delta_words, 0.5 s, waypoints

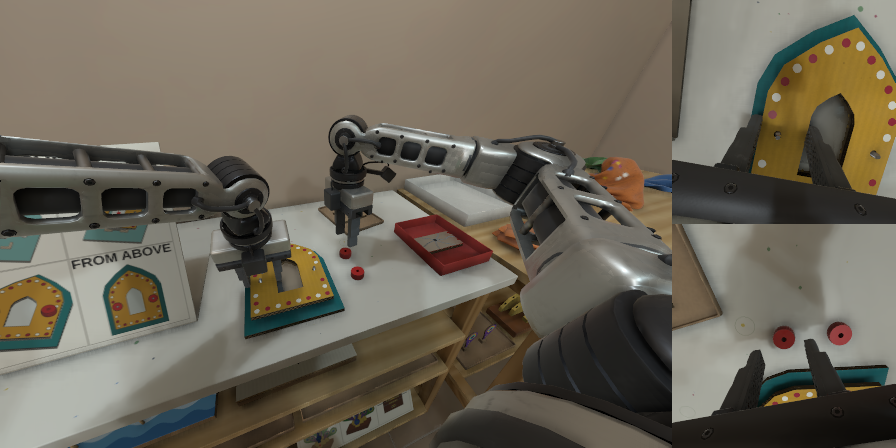R 22 282 412, 0 100 0, 47 0 -88, 43. L -139 308 309, -8 97 24, 95 0 31, 46. Base. Head -37 32. Camera 343, 0 53 85, 100 0 0

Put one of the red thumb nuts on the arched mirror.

R left 1 down 44 tipaway 0 L right 0 close 10
